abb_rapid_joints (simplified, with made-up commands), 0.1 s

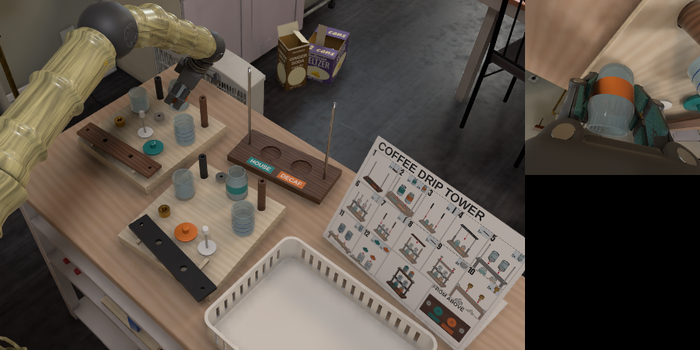R joints 102 0 -5 53 40 -61 59, 962 -140 950, -5 50 -87, -99 -10 0, 57. Torso joints 816. Base. Camera -210 -840 2089, 63 22 -75, 35 -94 2
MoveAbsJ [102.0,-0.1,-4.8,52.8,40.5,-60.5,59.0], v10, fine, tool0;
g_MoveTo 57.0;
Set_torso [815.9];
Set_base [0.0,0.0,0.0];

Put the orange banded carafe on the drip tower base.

MoveAbsJ [106.1,0.1,-4.8,56.1,39.9,-61.4,59.4], v300, fine, tool0;
g_MoveTo 47.4;
